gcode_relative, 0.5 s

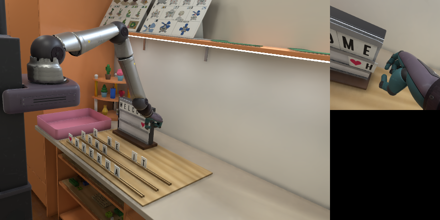R 654 105 147, 12 27 -96, 99 -9 10, 6, tips 17 32 107, 18 63 108, 6 43 73, -10 40 66, -22 40 58. Base. Camera -298 -1041 696, 64 71 -28, 75 -65 8

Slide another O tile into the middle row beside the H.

G91 G1 X-98.4 Y34.9 Z-19.5 A-1.5 B0.0 C-0.6 S5.6
M100 (little) 0.8 -0.1 1.3
